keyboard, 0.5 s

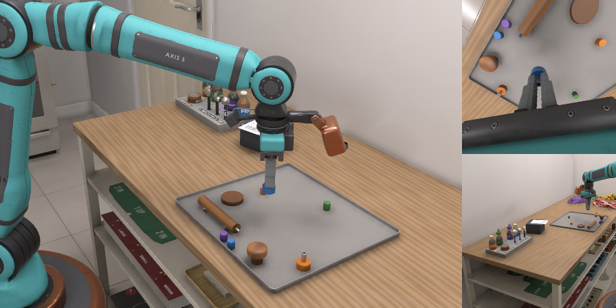R 85 551 1000, 0 100 0, 5 0 100, 8. Base. Camera 680, 0 44 90, 100 0 0

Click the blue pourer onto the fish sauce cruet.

> a9 r13 w138 q1 x8
